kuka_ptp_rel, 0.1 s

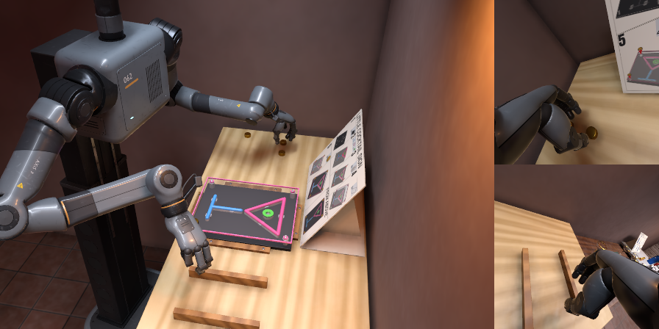R joints -7 61 -38 139 2 -88 93, 401 -260 142, 0 2 -100, 83 -56 -1, 38, tips 17 19 123, 26 74 124, 6 74 125, -13 40 66. L joints -21 25 0 116 -7 -76 64, 401 458 73, -1 -1 -100, -56 -83 1, 38, tips 17 -19 124, 26 -74 125, 6 -74 124, -13 -40 67. Torso joints 814. Base. Camera 798 -937 1006, -29 75 -59, 93 37 1

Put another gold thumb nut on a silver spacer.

R: PTP_REL {A1 -0.08, A2 0.05, A3 0.05, A4 0.05, A5 -0.01, A6 0.03, A7 0.02}
R: GRIP(37.9)
L: PTP_REL {A1 -0.54, A2 -0.67, A3 -0.68, A4 -1.28, A5 -1.11, A6 1.75, A7 0.68}
